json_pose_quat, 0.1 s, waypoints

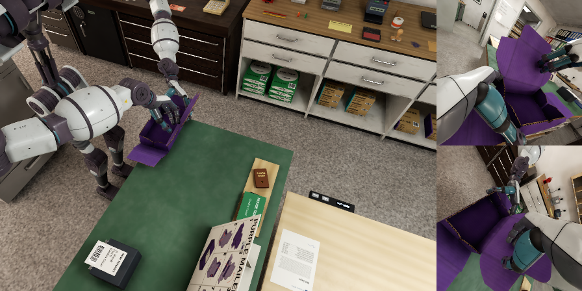R 591 -59 993, 47 -13 -87, -10 97 -20, 38, tips 22 29 153, 30 87 155, 6 87 154. L 502 92 875, -3 -89 -45, -100 2 2, 119, tips 25 17 148, 30 -139 146, 6 -137 152. Base. Camera 1019 -703 1879, -19 56 -81, 93 36 3
{"right": {"position": [0.591, -0.059, 0.993], "rotation": [0.238, -0.074, 0.965, -0.087], "gripper": 0.038, "thumb": [0.022, 0.029, 0.153], "index": [0.030, 0.087, 0.155], "middle": [0.006, 0.087, 0.154]}, "left": {"position": [0.502, 0.092, 0.875], "rotation": [0.381, 0.601, -0.603, 0.361], "gripper": 0.119, "thumb": [0.025, 0.017, 0.148], "index": [0.030, -0.139, 0.146], "middle": [0.006, -0.137, 0.152]}, "base": [0.000, 0.000, 0.000]}

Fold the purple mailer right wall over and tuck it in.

{"right": {"position": [0.594, -0.059, 0.993], "rotation": [0.240, -0.073, 0.964, -0.087], "middle": [0.006, 0.088, 0.155]}, "left": {"position": [0.501, 0.092, 0.874], "rotation": [0.384, 0.598, -0.605, 0.360], "thumb": [0.017, 0.005, 0.150], "index": [0.029, -0.131, 0.149], "middle": [0.006, -0.117, 0.154]}}
